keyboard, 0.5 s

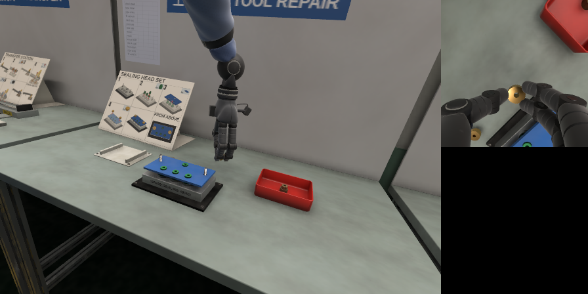R 30 269 619, 0 100 1, 29 1 -96, 18, tips 0 -21 176, 15 21 178, -15 19 177. Base. Camera 351, 4 37 93, 99 -11 0

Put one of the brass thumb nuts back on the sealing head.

> a35 r31 s87 q25 x15
